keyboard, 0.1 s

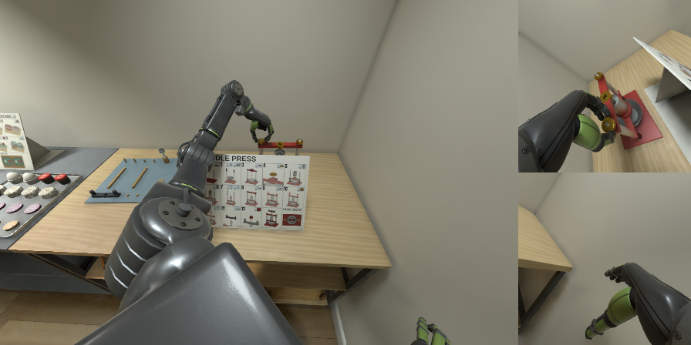R 355 574 27, 46 81 36, 64 -58 50, 96, tips 15 -12 123, 21 106 124, 4 106 125, -13 107 122, -28 104 102. L 10 403 652, 0 100 0, -99 0 -13, 28, tips 17 -25 124, 23 -68 125, 6 -68 125, -9 -40 58, -22 -40 53. Base. Head 51 43. Camera 645, 0 68 74, 100 0 0

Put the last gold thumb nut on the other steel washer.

L> q1 x1
